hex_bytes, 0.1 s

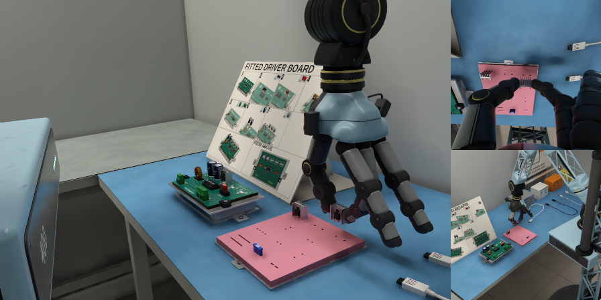R 159 248 543, 0 100 0, 49 1 -87, 20, tips 0 -23 176, 30 115 166, 0 19 178, -30 114 166. Camera 1098, -2 27 96, 100 7 0

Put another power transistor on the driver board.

7D77347E3800800800F808008008008008197F2800800800800800800
